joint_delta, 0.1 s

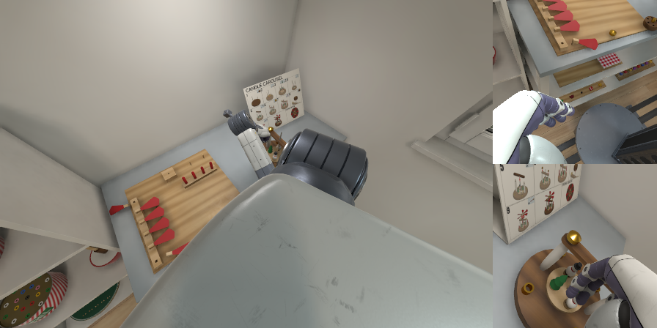R joints -1 11 31 117 -28 -109 62, 324 -531 946, 0 -1 -100, -25 -97 1, 40, tips 15 19 125, 23 74 125, 6 75 125, -10 40 66, -21 39 60. L joints -57 39 48 133 94 -92 -11, 151 333 1006, -57 -36 -74, -79 49 37, 96, tips 15 12 123, 21 -106 124, 4 -106 125, -13 -107 122, -28 -104 102. Torso joints 821. Base. Head -58 55. Camera 88 -61 1522, 30 -49 -82, -85 -53 0

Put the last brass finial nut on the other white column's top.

R386484423587571582462501t500500500i500500501m500500500r500500500l500500500 L500499501502500500501500 B500500500 E500500
